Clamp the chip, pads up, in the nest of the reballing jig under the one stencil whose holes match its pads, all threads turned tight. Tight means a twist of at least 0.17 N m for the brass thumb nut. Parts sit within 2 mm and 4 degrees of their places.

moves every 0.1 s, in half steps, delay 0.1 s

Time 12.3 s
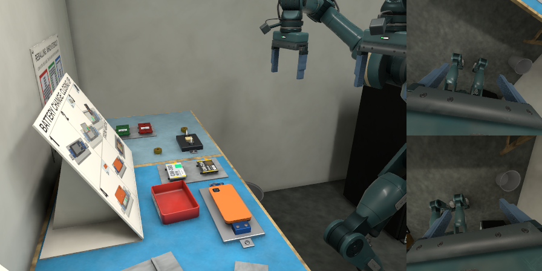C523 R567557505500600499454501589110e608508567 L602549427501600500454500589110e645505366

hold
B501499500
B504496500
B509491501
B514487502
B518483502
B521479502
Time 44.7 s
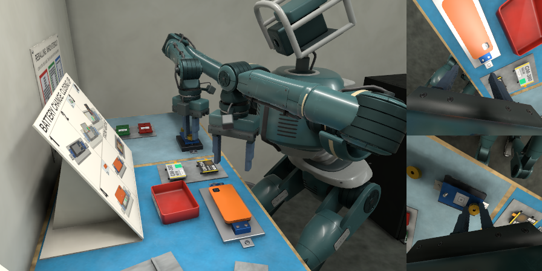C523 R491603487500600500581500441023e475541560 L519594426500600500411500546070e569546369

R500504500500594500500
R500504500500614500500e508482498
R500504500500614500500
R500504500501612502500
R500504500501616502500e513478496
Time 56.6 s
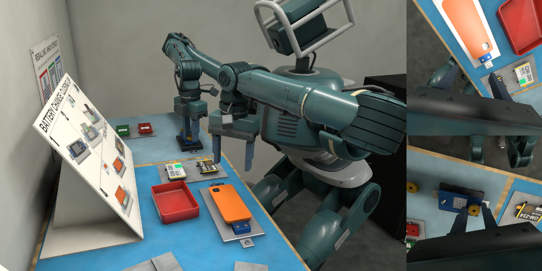C523 R491603487500600500573500432031e475540560 L519594425500600500411500546070e569546369

R500500500500394500500
R498500501500434500500
R500500500500476500500
R500500500
hold
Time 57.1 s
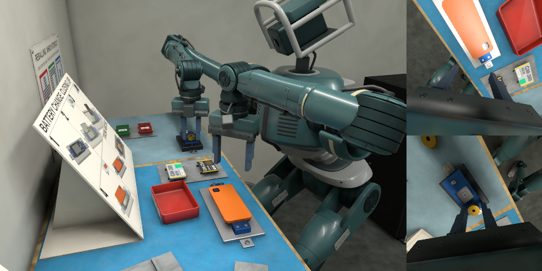C523 R491603487500600500599500488031e474542560 L519594425500600500411500546070e569546369

R500500500500510500488
R500500500500548500500e502496499
R500500500500590500500
R502500499500612500500
R502500499500614500495e510480499
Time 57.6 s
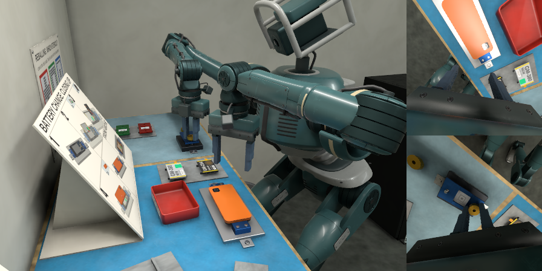C523 R491603487500600500583500444023e475540560 L519594425500600500411500546070e569546369

R502500499500614500500
R502500499501614502500
R502500499501614502500e514478498
R502500499500616500500
R502500499500614500500
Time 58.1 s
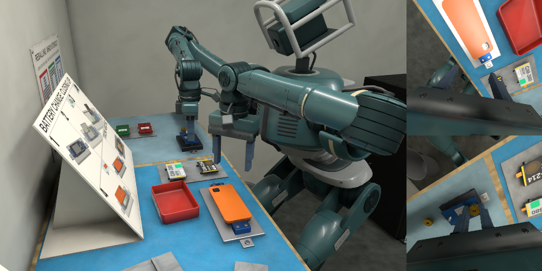C523 R491603487500600500490500401023e479534559 L519594425500600500411500546070e569546369

R502500499499614502500
R502500499499614502500e516476498
R502500499500614500500
R502500499500614500500e506490498
R502500499498614501500e502498499
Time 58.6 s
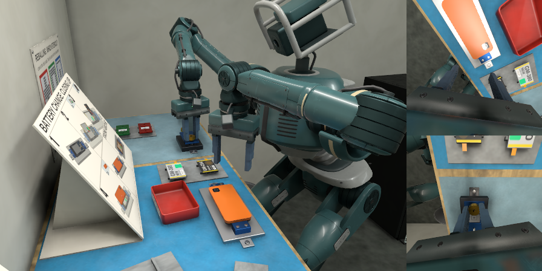C523 R491603487500600500407500463023e483527558 L519594426500600500411500546070e569546369

R502500499498614501500e501500502
R502500499500612500500e498502501
R502500499500612500500e500498500
R502500499501614502500e498502501
R500500500501614502500e500500500
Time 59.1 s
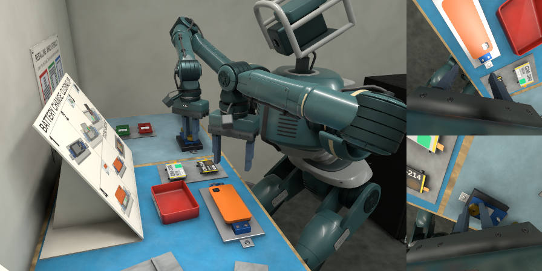C523 R491603487500600500423500564023e484527558 L519594426500600500411500546070e569546369

R500500500498614501500e501500502
R502500499499614502500e500500500
R502500499501614502500e500500500
R502500499500616500500e498502501
R500500500498614501500e502496501
